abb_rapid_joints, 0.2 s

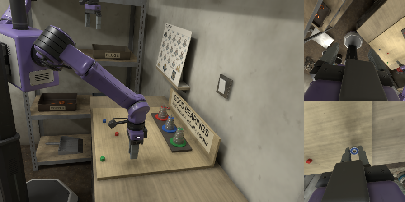R joints 51 130 85 106 -55 -59 19, 147 -652 924, 0 0 -100, -59 -81 0, 27. L joints 150 6 48 69 12 -115 78, 491 51 1317, 0 0 -100, 0 -100 0, 94. Torso joints 819. Base. Camera -412 -1122 1481, 74 54 -40, 62 -78 11
T_ROB_R: MoveAbsJ [50.8,130.4,85.2,105.7,-55.4,-59.2,19.1], vmax, fine, tool0;
T_ROB_R: g_MoveTo 26.5;
T_ROB_L: MoveAbsJ [150.3,6.4,47.8,69.2,12.3,-114.7,78.5], vmax, fine, tool0;
T_ROB_L: g_MoveTo 94.0;
Set_torso [819.5];
Set_base [0.0,0.0,0.0];

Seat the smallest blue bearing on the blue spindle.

T_ROB_R: MoveAbsJ [47.4,126.6,95.6,105.3,-53.1,-65.7,27.9], vmax, fine, tool0;
T_ROB_R: g_MoveTo 15.5;
